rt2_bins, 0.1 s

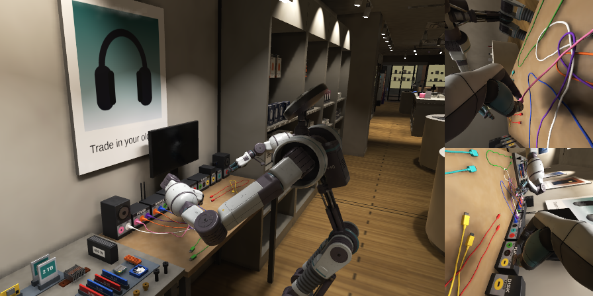R 674 -296 158, 75 8 -66, 0 99 12, 16, tips 21 33 153, 23 84 155, 9 54 92. L 658 146 86, 29 -68 -67, 93 37 3, 0, tips 18 -46 153, 24 -71 156, 9 -56 78. Base. Camera -321 1540 835, 49 -84 -24, -86 -50 1

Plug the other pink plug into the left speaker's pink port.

0 128 128 128 128 128 128 220 128 128 128 128 128 128 128 128 128 132 148 129 131 122 142 255 128 131 129 128 125 129 128 128 128 128 128 128
